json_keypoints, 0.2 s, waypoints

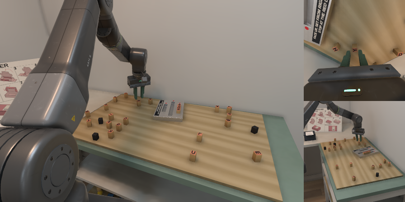R 740 24 71, 17 12 -98, -59 81 0, 25. Camera -87 -232 423, 89 20 -41, 20 -98 -4
{"arm": {"points": [720.2, 8.6, 188.7, 753.5, 5.5, 71.3, 726.9, 41.5, 71.4]}}

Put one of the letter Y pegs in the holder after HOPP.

{"arm": {"points": [719.6, 11.6, 185.6, 753.5, 8.8, 68.4, 726.6, 44.6, 68.3]}}
